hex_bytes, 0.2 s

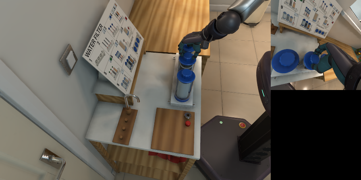R 183 642 621, 0 100 0, -78 0 62, 34, tips 13 23 124, 23 72 125, 7 72 124, -10 43 56, -22 42 51. Base. Camera 868, -8 82 57, 100 9 0

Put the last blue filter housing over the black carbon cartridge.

8008067FF7F97EEC85CD38097DC8127FF81780B80080E807800800800800800800800800800
